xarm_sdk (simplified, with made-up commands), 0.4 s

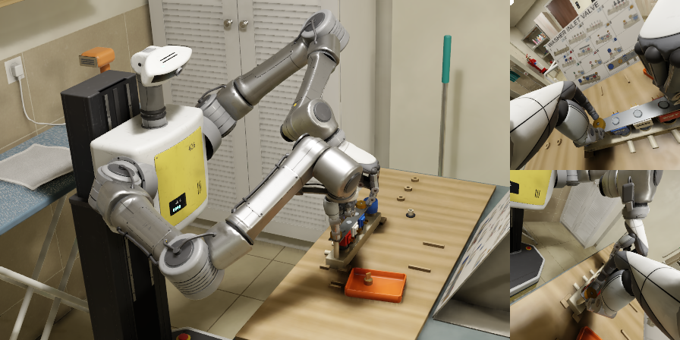R 597 -97 106, -1 5 -100, -32 95 5, 10, tips 15 31 134, 17 67 135, 7 48 68, -11 45 61. L 597 59 107, 4 0 -100, -97 -24 -4, 9, tips 15 -31 135, 17 -66 135, 7 -48 69, -11 -45 61. Base. Camera 1183 -1477 954, -45 79 -42, 88 47 -6
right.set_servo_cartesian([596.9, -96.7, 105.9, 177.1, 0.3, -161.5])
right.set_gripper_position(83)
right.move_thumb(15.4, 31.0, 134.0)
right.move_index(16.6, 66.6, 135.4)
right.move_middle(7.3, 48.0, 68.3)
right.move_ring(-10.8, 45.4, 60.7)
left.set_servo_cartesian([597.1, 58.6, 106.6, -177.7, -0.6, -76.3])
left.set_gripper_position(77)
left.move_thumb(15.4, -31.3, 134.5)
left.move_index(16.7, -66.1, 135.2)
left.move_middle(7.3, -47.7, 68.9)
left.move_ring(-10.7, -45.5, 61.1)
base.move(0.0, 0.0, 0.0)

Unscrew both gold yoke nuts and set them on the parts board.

right.set_servo_cartesian([595.5, -97.2, 105.9, 177.7, 0.1, -133.8])
right.set_gripper_position(0)
right.move_thumb(16.3, 44.5, 130.6)
right.move_index(18.6, 52.1, 130.8)
right.move_middle(7.3, 48.2, 67.7)
left.set_servo_cartesian([596.6, 57.9, 106.8, -177.5, -0.1, -48.5])
left.set_gripper_position(0)
left.move_thumb(17.3, -47.9, 129.7)
left.move_index(18.5, -53.8, 130.9)
left.move_middle(7.3, -48.7, 67.8)
left.move_ring(-10.7, -46.2, 60.7)
